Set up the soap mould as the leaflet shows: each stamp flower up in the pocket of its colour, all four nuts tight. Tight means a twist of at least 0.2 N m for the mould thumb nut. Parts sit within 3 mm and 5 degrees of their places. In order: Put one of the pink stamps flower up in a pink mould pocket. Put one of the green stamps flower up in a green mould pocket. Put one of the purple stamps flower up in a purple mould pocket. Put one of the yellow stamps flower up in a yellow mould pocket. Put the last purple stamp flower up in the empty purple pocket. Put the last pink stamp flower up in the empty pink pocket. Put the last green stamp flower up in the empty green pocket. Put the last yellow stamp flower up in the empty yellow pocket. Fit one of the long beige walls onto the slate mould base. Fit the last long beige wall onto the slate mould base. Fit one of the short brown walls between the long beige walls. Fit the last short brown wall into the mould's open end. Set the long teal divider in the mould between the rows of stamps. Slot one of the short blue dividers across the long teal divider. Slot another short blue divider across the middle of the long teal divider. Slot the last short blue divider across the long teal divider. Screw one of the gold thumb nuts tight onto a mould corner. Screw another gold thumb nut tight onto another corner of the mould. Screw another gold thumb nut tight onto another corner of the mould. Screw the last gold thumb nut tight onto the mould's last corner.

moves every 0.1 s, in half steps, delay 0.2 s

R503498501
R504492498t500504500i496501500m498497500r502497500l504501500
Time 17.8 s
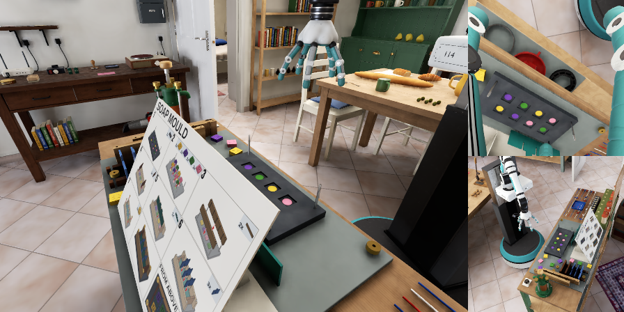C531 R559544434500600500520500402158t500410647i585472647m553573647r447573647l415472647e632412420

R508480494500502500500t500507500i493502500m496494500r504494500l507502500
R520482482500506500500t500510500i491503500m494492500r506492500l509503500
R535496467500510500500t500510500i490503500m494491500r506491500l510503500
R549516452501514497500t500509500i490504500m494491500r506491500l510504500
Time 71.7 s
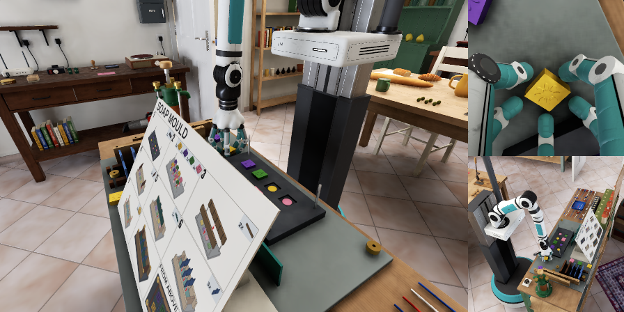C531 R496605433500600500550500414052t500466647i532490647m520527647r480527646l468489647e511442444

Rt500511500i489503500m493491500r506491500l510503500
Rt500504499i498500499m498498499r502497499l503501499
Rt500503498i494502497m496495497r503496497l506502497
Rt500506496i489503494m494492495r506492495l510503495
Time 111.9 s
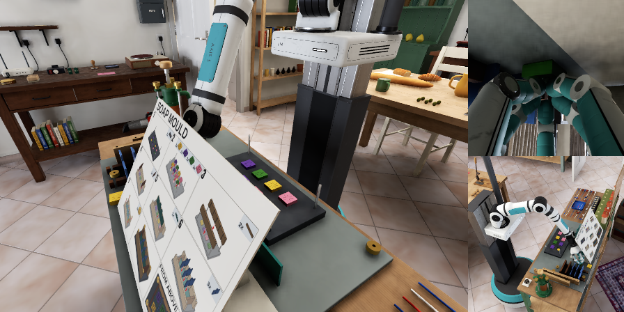C531 R439602382431572509438448441012t500487646i512496646m508512646r492511647l487496647e517471420

Ri502499501
hold
R501500502i503499502
R502502504t500498501
R504502505
R510502507i504498502
R516502512t500498502
R523502516502500499500t500497502
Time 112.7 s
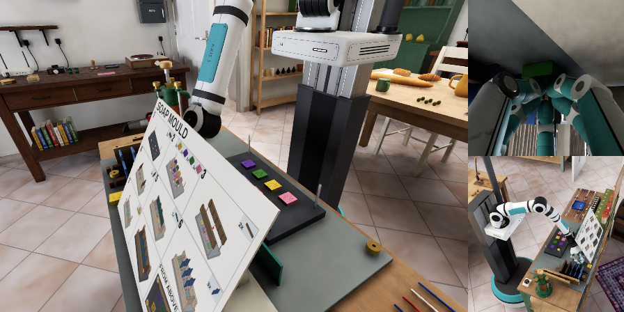C531 R439602382431572509438448441012t500487646i512497646m508512647r492511647l487496647e517471420

R531502519503502497500i504496503
R536502521506502493500t500496502
R539502524507502490500i505496503
R542502525508504488500t500496502i505495503
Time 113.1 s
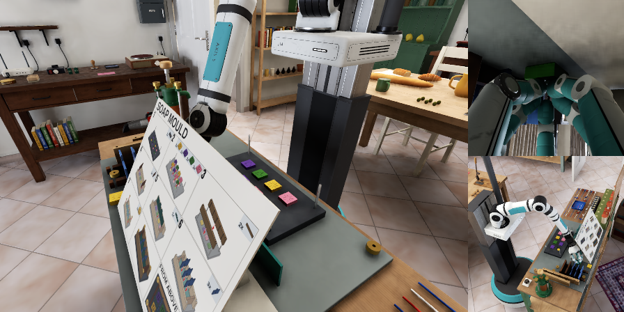C531 R444602385432573510437450441011t500488646i512497646m508512647r492511647l487496647e519467420

R543502527510504487500
R544502529509504485500t500495502i506495503
R543502527509504485500
R544502524507504486500i506495503
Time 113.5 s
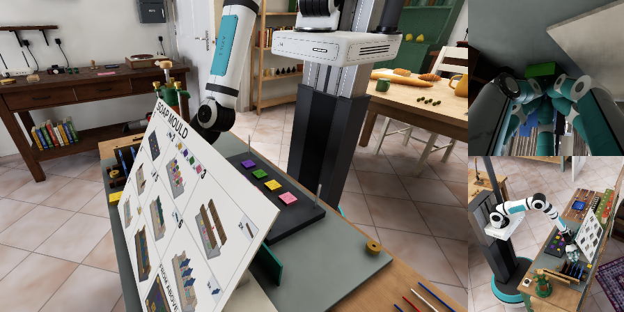C531 R454602391440578517431460439012t500487647i512497646m508512647r492511647l487496647e521463420

R544502520506504489500
R541502514505502491500i507495503
R536504508
R529504502500502496500
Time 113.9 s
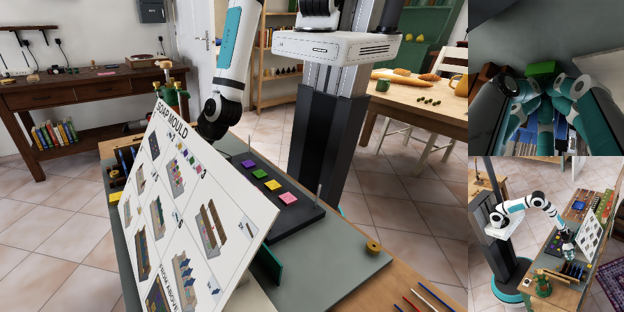C531 R462602394446582521427468440013t500485647i512496646m509512647r492511647l487496647e523460419

R522502501
R516502502i508495504
R508496503
R504486505
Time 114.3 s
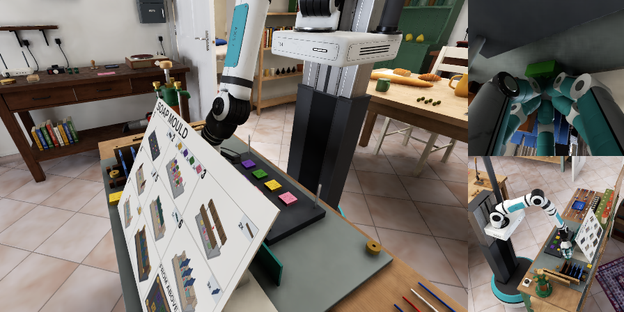C531 R467602394448583522426470440013t500485647i512495646m509512647r492511647l487496647e525459418

R502472504t500501500i507497503
R501464502t500503499i503500501
R501474502i496503498
Rt500502499i494504497
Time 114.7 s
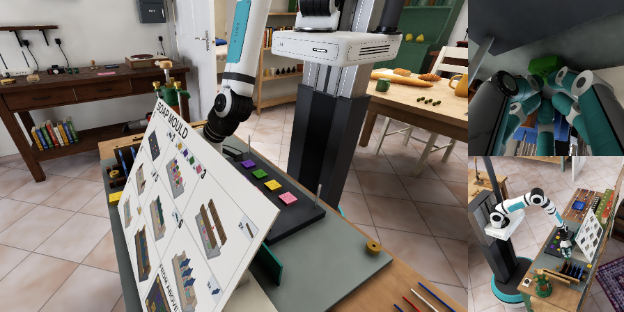C531 R468597394449583522426470440014t500484648i519491650m509512647r492511647l487496647e526454420

hold
hold
R500494504494506496500t500497500i501500500m501502500r498503500l497499500
R500490504488512492500t500493500i505499500m504505500r496506500l494498500
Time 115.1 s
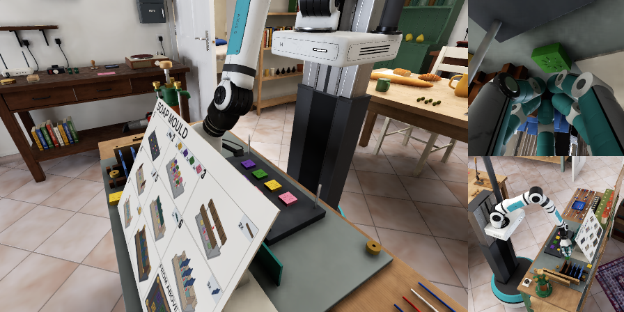C531 R468596394449583522426470440013t500486647i514495647m509512647r492511647l487496647e527454420

R500490504483520486500t500490500i509497500m506508500r494508500l491497500
R500492504478526481500t500489500i511497500m507509500r493509500l489496500
R498494505475528478500t500489500i512496500m507510500r493510500l488496500
R498496505476528476500t500489500i511496500m507509500r493510500l488496500
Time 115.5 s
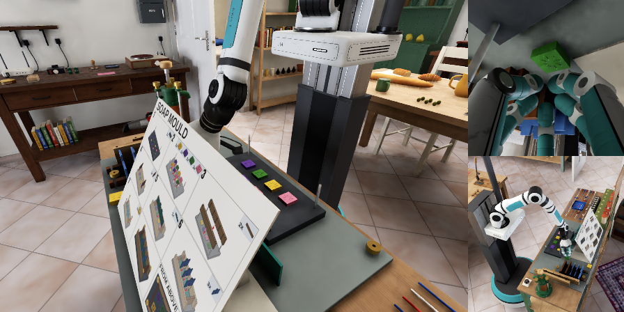C531 R468595394458589519417471452026t500478647i519494647m512517646r488517647l481494647e524450424

R496494506479526472500t500493500i508497500r495507500
R496494506481522471500
R498496505482518471500l498499500
R498498505485514472500i501500500
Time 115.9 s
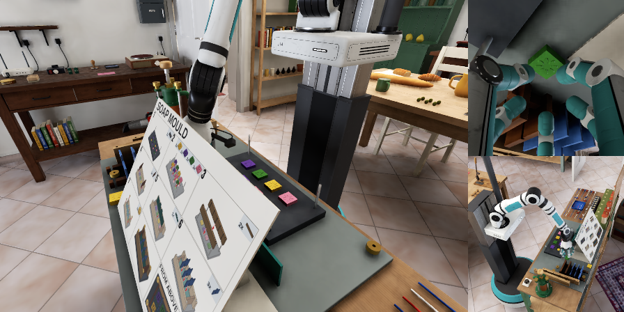C531 R468594395481598509404483477051t500466647i531490647m520526646r481527647l468490647e518448431

R498500505489510476500
R500502504492508482500
hold
R501500502497502497500
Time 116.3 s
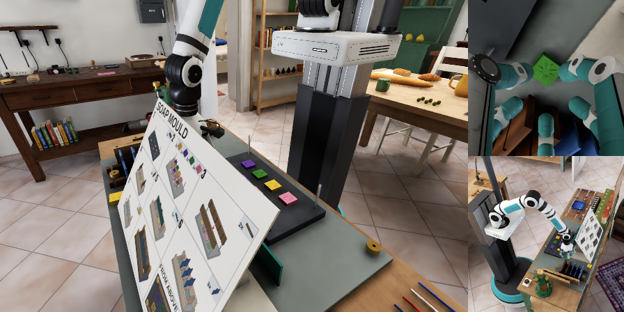C531 R468594395497600502401498485052t500466647i532489647m520527646r480527647l468489647e513449435

hold
R502498504500500500500
hold
hold
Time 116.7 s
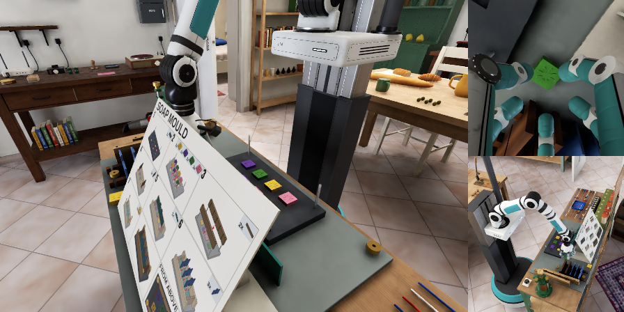C531 R468595395500600500401500487052t500466647i532489647m520527646r480527647l468489647e513449435

R501512502
R501526502
R501538502
R501540502
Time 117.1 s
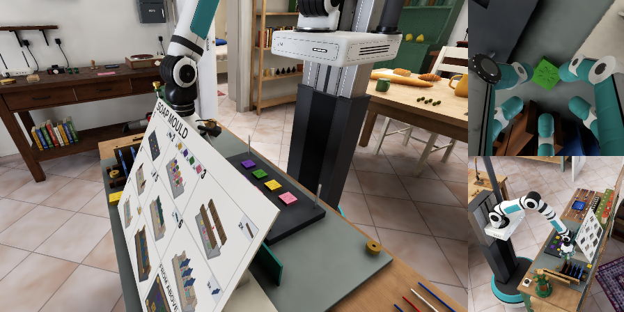C531 R468598395500600500401500487052t500466647i532490647m520527646r480527647l468489647e512451434

R501530502
R501518502
R499508503
hold
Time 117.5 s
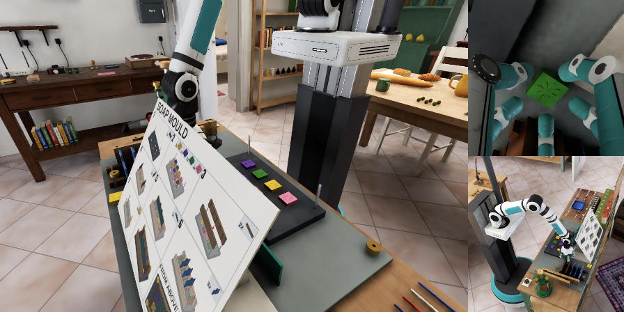C531 R468604395500600500401500487052t500466647i532490647m520527646r480527647l468489647e510457433

hold
hold
Rt500504500i496501500m498498500r502497500l504501500
Rt500508500i493502500m496495500r504494500l507502500
Rt500511500i490503500m494492500r506492500l510503500
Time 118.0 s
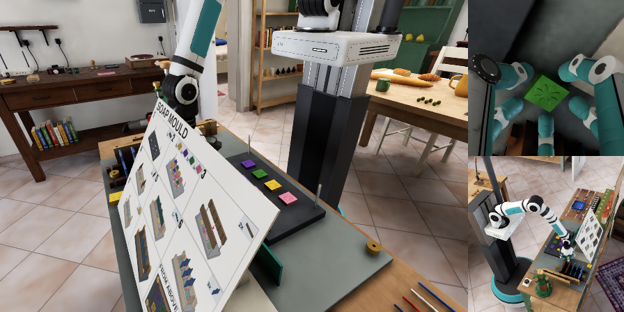C531 R468605395500600500401500487049t500468647i531490647m519526646r481526647l469490647e510457433

Ri489504500m493491500r507491500l511504500
Rt500506500i495502500m497496500r503495500l505502500
Rt500502499i498501499m499499500r501498499l502501499
Rt500506497i492503496m497495497r504494496l507502496
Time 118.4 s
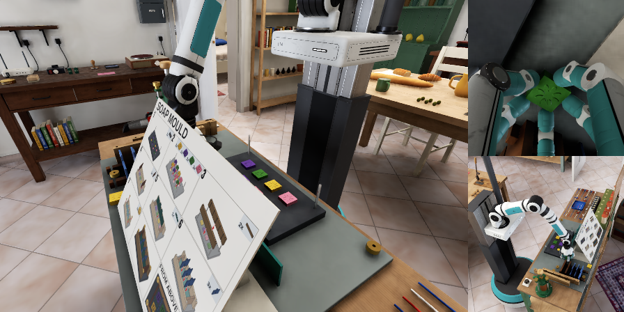C531 R468605395500600500401500487035t500476648i525492648m515521647r484521648l476493648e510457433

Rt500509495i487504493m493490494r508490493l513503493
Rt500511495i484505492m491488493r510488493l515504493
Rt500510495l514503493
Rr509490494
Rm492488493l513502494
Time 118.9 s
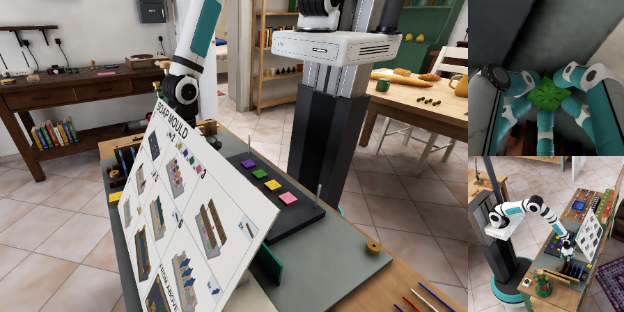C531 R468605395500600500401500487032t500477646i524492647m514520646r485519646l477493646e510457433

Rr509491494
hold
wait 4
R501480502i485504492m493488493r510492494l513501494
R503460501
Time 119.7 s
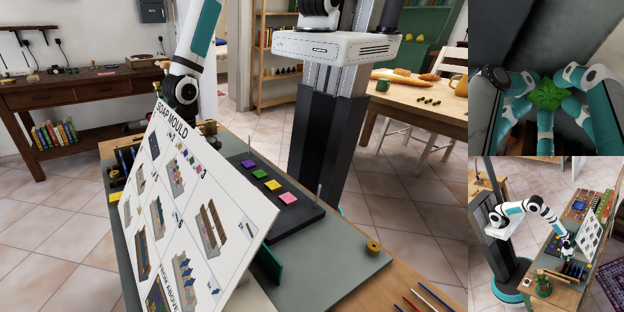C531 R468605395500600500401500487032t500478646i524492647m514520646r485519646l477493646e510457433

R509436496500498500500
R520422491
R538422477
R556434464499498498500l513500494
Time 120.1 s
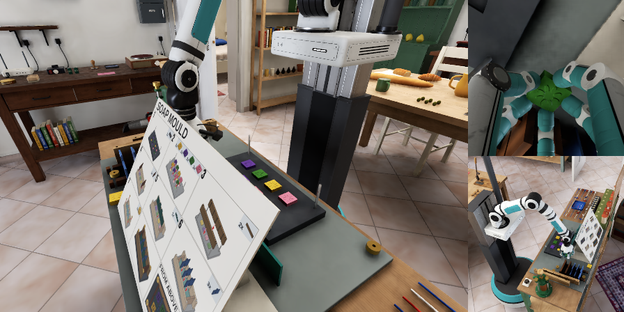C531 R471591393500600500401500486031t500477646i524492647m515520646r486519646l477493646e515448435

R579454447499496498500
R596474435
R605492427500496500500
R609504425499496498500
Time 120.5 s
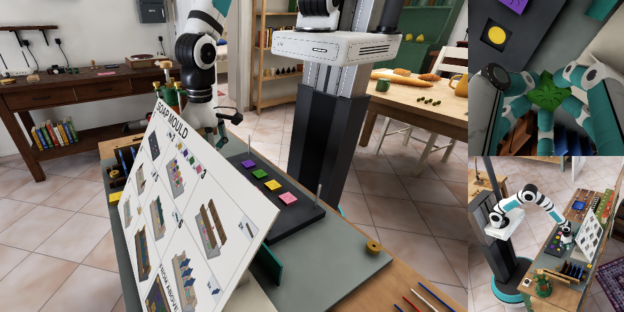C531 R486583382500600500401500484031t500477646i524492647m515520646r486519646l477493646e526439431

R608518428499496498500
R602526430497496499500r510493495l513499495
R589534440
R571538453497498499500
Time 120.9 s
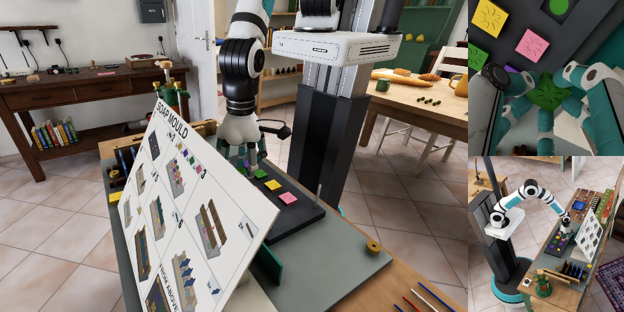C531 R512587364500600499402500480031t500477646i524492647m515519646r486519646l477493646e538442421

R546538471
R523530488499498498500
R507516497
R503504501
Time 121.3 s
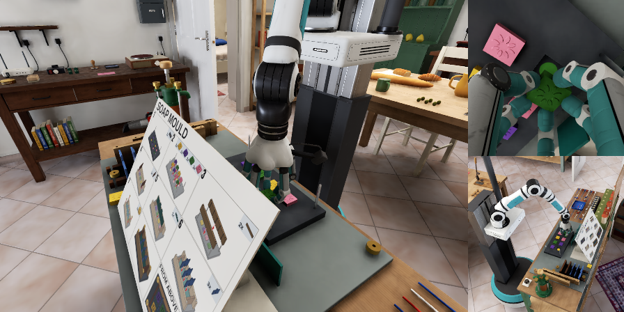C531 R520594358500600499402500480032t500477646i524492647m515519646r486519646l477493646e542449414

hold
hold
R499508503
R499518503500502500500
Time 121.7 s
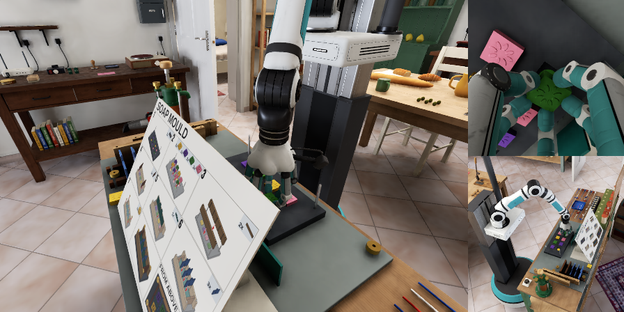C531 R521595358501600499402501479032t500477646i524492647m515519646r486519646l477493646e542450414

R502520504i484505492m491489493r509494495l513498494
R501516502
R501512502
R499508503
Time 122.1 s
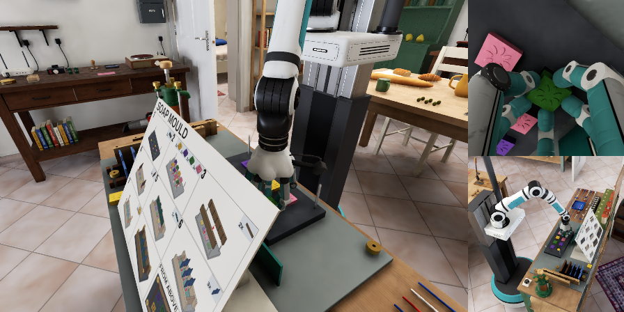C531 R520600358501600499402501480032t500477646i524492647m515520646r486519646l477493646e542453412

R500504504
R502502504
hold
R501498502
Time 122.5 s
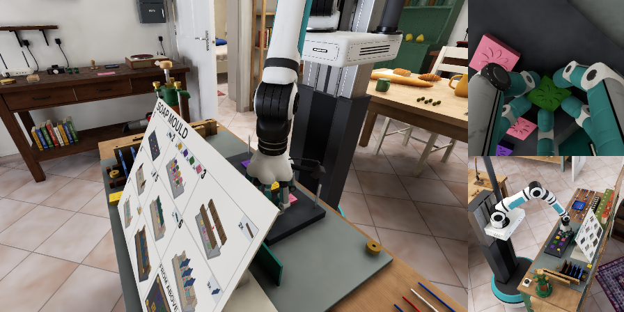C531 R520601358501600499402501480032t500477646i524492647m514520646r486519646l477493646e541454412

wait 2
Rt500505498i492503497m496494497r505497498l506499498
Rt500501500i499500500m500499500r501500500l501500500
Rt500499500i501500500m500501500r500501500l499500500
Rr500501500
Rt500499499i501500499m500500499l499499499
Rt500499500m501501500r500501500l499499500
Rt500495500i505498500m503504500r497504500l495497500
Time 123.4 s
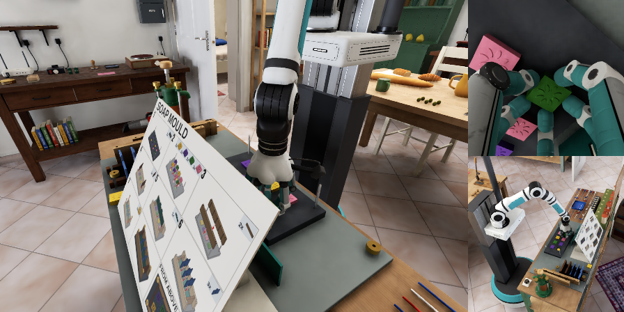C531 R520601358501600499402501480035t500475647i526492647m515521646r485520646l476493646e541454412

Rt500494500i505498500m504505500r496506500
Rm503504500r496507500l495498500
Ri501500500m501501500r498504500l498499500
Ri499500500r499501500
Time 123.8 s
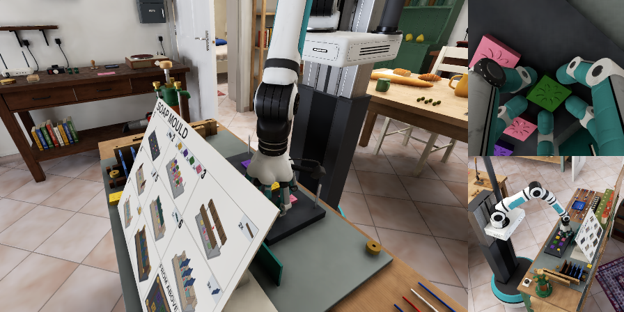C531 R520601358501600499402501480046t500470647i531490647m519525646r482525646l472490646e541454412

hold
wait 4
R501482502
R501462502
R501436502r501499500
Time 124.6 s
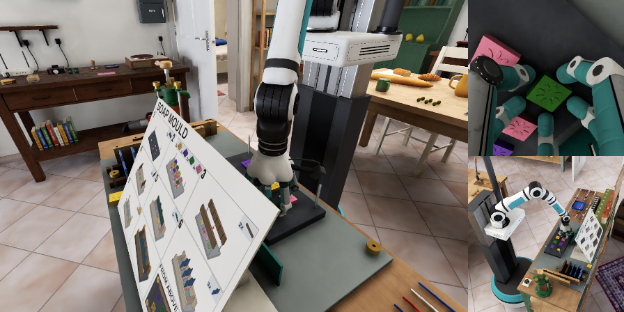C531 R520600358501600499402501480047t500469647i530490647m519525646r481526646l471490646e542453412

R501416502
R501394502
R501378502
R499370503
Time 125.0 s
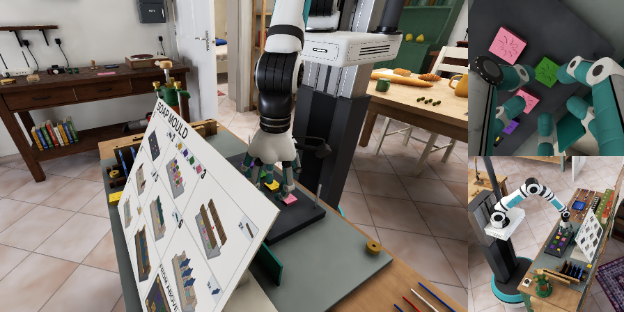C531 R520583358501600499402500480046t500469647i530490647m519525646r482525646l471490646e544441419

R500370504
R501368502
R501368502
R501374502
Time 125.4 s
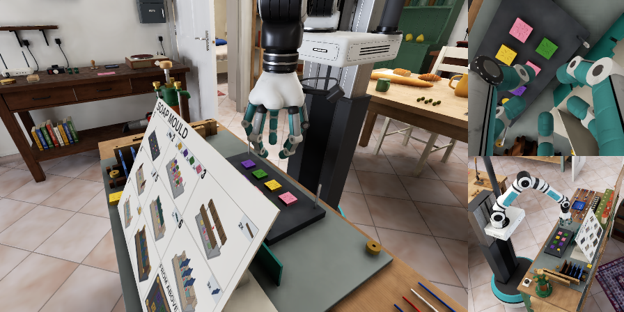C531 R520554358501600499402500480046t500469647i530490647m519525646r482525646l471490646e549425431

R501382502
R501402502
R501424502
R499454503
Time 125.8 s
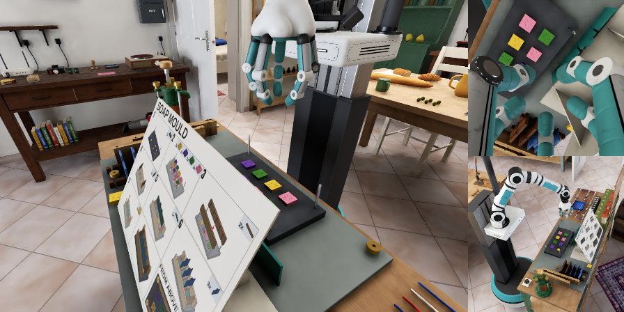C531 R521529358501600499402500480046t500469647i530490647m519525646r482525646l471490646e553417442

R499478503
R501504502
R501518502
R502516504
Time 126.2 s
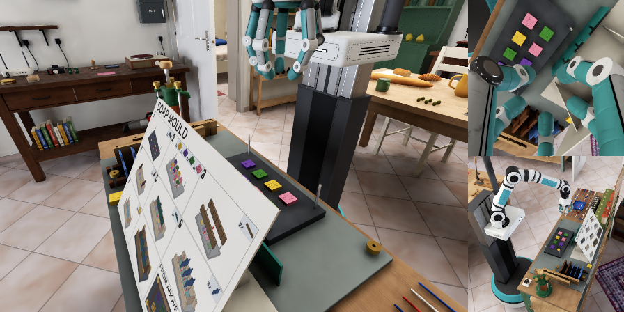C531 R520525358501600499402501480046t500469647i530490647m519525646r482525646l471490646e554416443

hold
hold
hold
hold
Rr500501501l499500501
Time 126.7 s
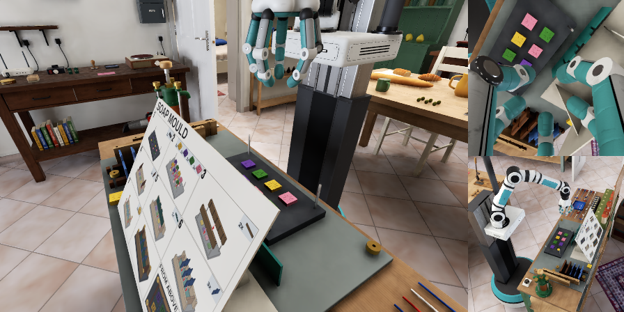C531 R520526358501600499402501480046t500469647i530490647m519525646r482525646l471490646e554416442

Rt500492503i511497503m505507503r495507503l487496504
Rt500474506i538488505m516522506r484522506l461488505
Rt500455503i563480495m527538503r473537503l437480495
Rt500453498i569478482m529540498r471540498l432478482
Rt500465494i549484479m521529494r479529494l452484479
Rm511515495l475492484
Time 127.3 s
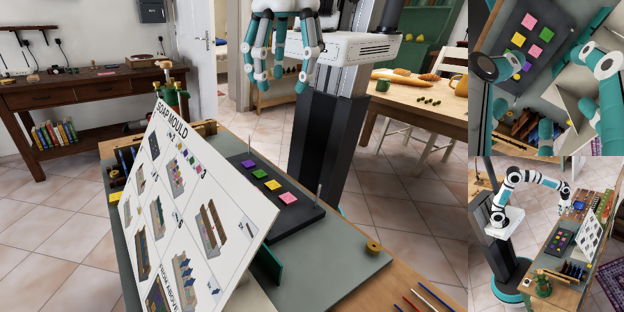C531 R520526358501600499402501480110t500436652i573476650m537551652r463551652l426476651e554416442

Ri511496491l490497492
Ri506498495l493498494
Rt500499500r499501500l493498494
Rl496499496
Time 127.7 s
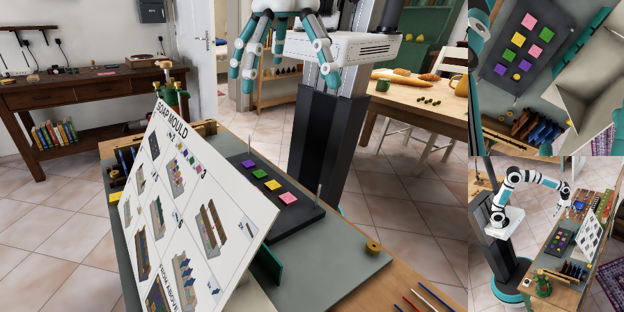C531 R520526358501600499402501480158t500411646i610464631m552572647r448572646l392465634e554416442

Rt500505500m499499500r502498500
R500490504t500509500m497496500r504495500
R500482504t500511500m495493500r506492500
R497474503t500511500m494492500r506492500
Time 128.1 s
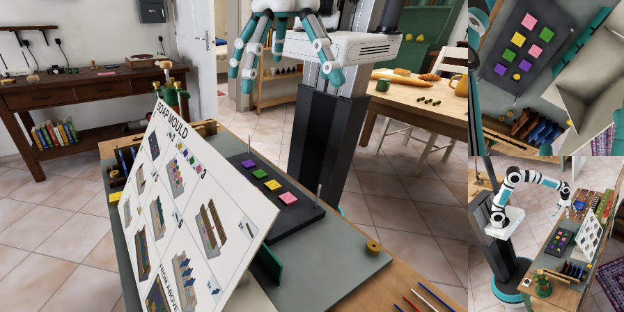C531 R520526358501600499402501480157t500415647i613463629m551571647r449570647l390464632e554416443

R494466505t500508500m494492500r506491500
R485460507496504502500t500506500m494492500r506491500
R478458510495506502500t500504500m494491500r507491500
R468462512493508503500t500505500m494491500r507491500
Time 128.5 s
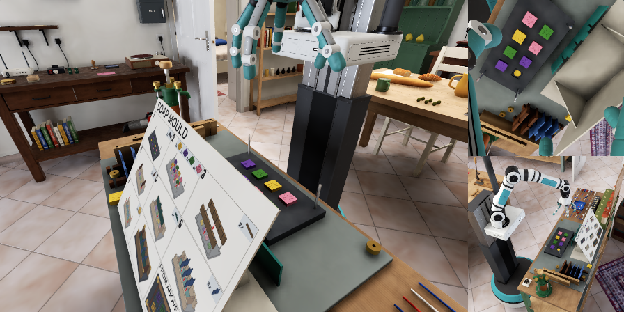C531 R519519358500600498402500481133t500426647i613463629m544561647r457560647l390465632e554414446

R457468513491512504500t500506500m494491500r507491500
R446476516489514505500t500507500m494491500r507490500
R438480519487514506500t500507500m493491500r507490500
R435486521487514506500t500508500m493491500r507490500
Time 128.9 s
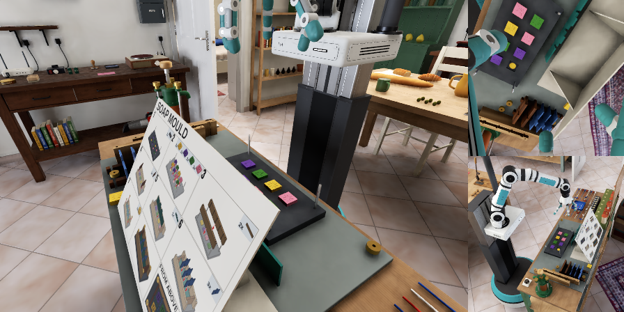C531 R507512361497599490401496491108t500434647i613463629m536549647r466548647l390465632e553412451

R432492520487514506500t500508500m493491500r507490500
R430498520485514507500t500508500m493491500r507490500
R430502520485516505500t500508500m493490500r507490500
R430504520486516504500t500509500m493490500r507490500
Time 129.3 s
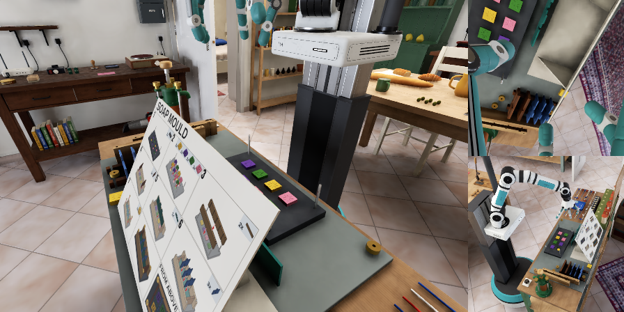C531 R492511364491598481400492503084t500444647i613463629m528539647r474536647l390465632e551411454

R430506520486514504500t500510500m493490500r507490500
R432508520486514504500t500511500m493490500r507490500
R432512520486514504500t500511500m493490500r507490500
R432514520485514505500t500512500m493490500r507490500
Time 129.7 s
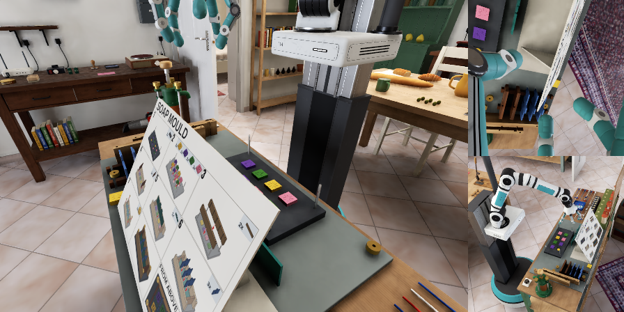C531 R476513368487595472402490515057t500456647i613463629m520527647r482525647l390465632e546412456

R432514520484512503500t500512500m493490500r507490500
R432514520486512502500t500512500m492490499r507490499
R431516518486514502500t500511500m496494499r504495499
R433518517486514502500t500511500m496494499r503496499
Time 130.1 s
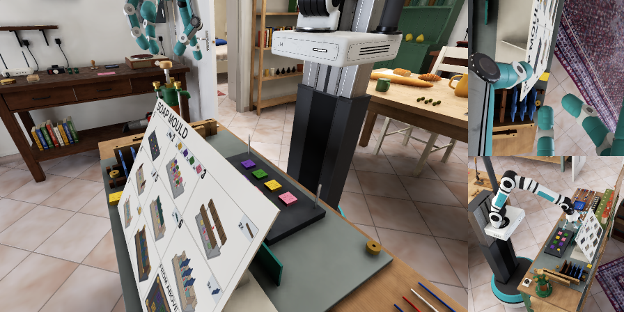C531 R463516371482592465403491524033t500469647i613463629m513518648r488515647l390465632e540414456

R433520517486512502500t500511500m497496500
R433520517483512501500t500509500m499499500r501500500
R433522517483512501500t500503498i499500501m497497498r503496499l498499498
R436522518485512500500t500502499i499500500m499499499r501499500l497499497
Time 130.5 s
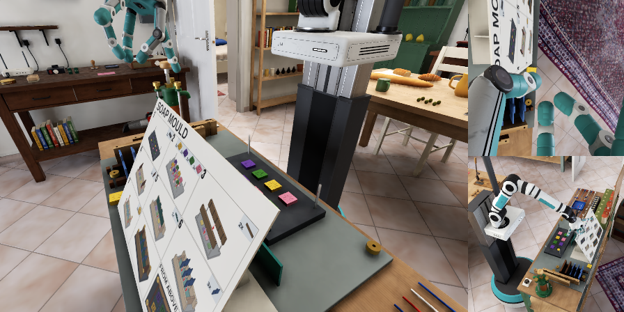C531 R447521373478587456406494534017t500482647i613463629m509512647r491512646l390465632e532418456

R437522515485512500500t500501500m499500500r499500500
R437524515485512500500t500505499i499500501m499498499r501499499l497499497
R439528514485512500500t500508497i499501501m497495497r503496497l501500500
R440530514485510500500t500500501i503499497m500500501r500500501l497499497
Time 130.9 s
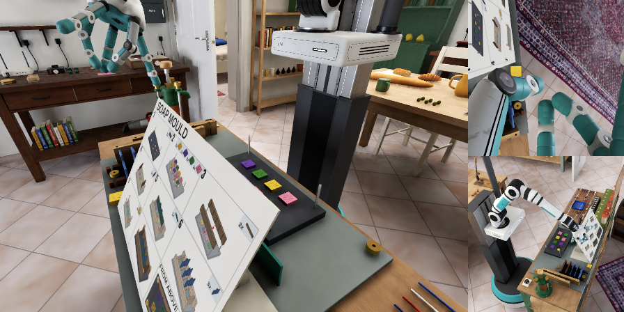C531 R431527376474581448410499544012t500486646i609464632m508511646r492511646l391465632e523423456

R440530512485510500500t500499501m500501501r500501501
R441532511485510500500t500501499i500500499m498499499r502499499l496499496
R442534508485510500500t500500501i502500498m500501500r499501500l496499496
R444536507484510498500
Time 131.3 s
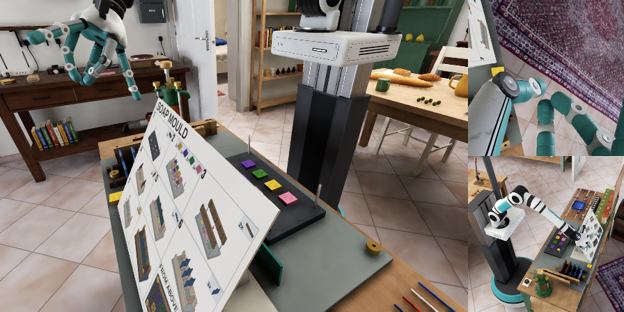C531 R419533378470576442413504550010t500487646i611464630m508510646r493510646l391465633e514431455

R446540507484510498500r499502501l494498494
R449546503484510498500t500499500
R452550500484510498500
R457554497484508498500l496499496
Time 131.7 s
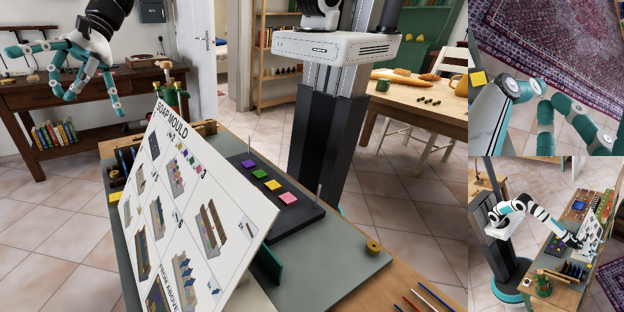C531 R406544378467569436418513556012t500486647i613464629m508511646r492511646l390465632e505442455

R462556493485508500500l496499496
R471562489487508499500
R478564486488506499500
R486564482490506498500l496498496
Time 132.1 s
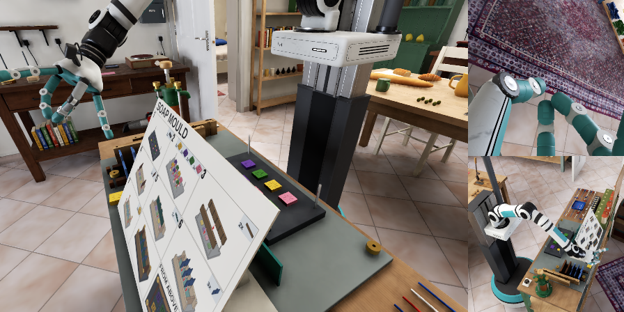C531 R398557376464563431421520559012t500486646i613464629m508511646r492511646l390465632e497457454

R493562479491504500500
R500556480494502501500
R505548482l499499498
R506536484
